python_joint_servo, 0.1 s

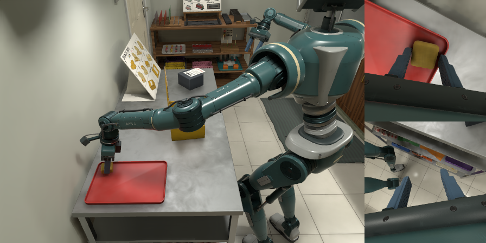R joints 67 47 -51 87 102 -91 -54, 505 -193 1019, -3 56 -83, 100 3 -2, 55. L joints 19 78 -30 52 80 -63 36, 340 752 828, 10 22 -97, 92 -40 0, 51. Torso joints 398. Base. Camera -419 884 1533, 68 -44 -58, -56 -83 -4
right.servo_j([1.161, 0.819, -0.894, 1.527, 1.777, -1.591, -0.940])
right.gripper.move(0.055)
left.servo_j([0.329, 1.370, -0.530, 0.901, 1.393, -1.101, 0.628])
left.gripper.move(0.051)
torso.move(0.398)
base.move(0.000, 0.000, 0.000)

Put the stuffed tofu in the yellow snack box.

left.gripper.move(0.048)
